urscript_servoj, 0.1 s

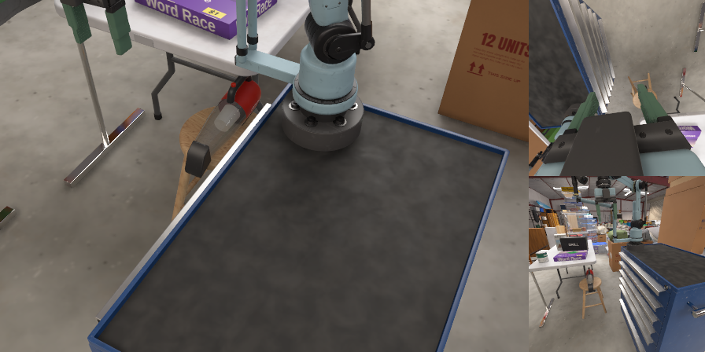R joints 52 9 87 4 93 -50, 247 -289 363, 2 8 -100, -3 -100 -8, 73. Camera 831 297 894, -61 -31 -73, -46 89 1
servoj([0.9010, 0.1638, 1.5248, 0.0673, 1.6179, -0.8727])
rq_move(58)

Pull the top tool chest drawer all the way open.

servoj([0.9090, 0.2235, 1.6768, 0.2047, 1.7015, -0.8165])
rq_move(137)
